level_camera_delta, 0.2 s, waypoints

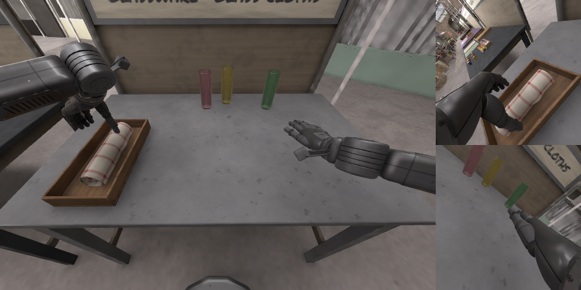R 268 395 367, 0 95 31, 0 -31 95, 29, tips 56 104 74, 26 143 97, 5 153 102, -17 145 98, -40 123 85. L -359 305 392, -5 100 6, 95 7 -31, 87, tips 15 4 125, 21 -98 125, 4 -98 125, -13 -99 122, -28 -97 106. Base. Head 0 36. Camera 472, 0 71 71, 100 0 0

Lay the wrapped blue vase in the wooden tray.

R500500500500500500499t500500500i500500500m500500500r500500499l500500500 L511485492501507501499t500499500i500500500m500500500r500500500l500499500 B500500500
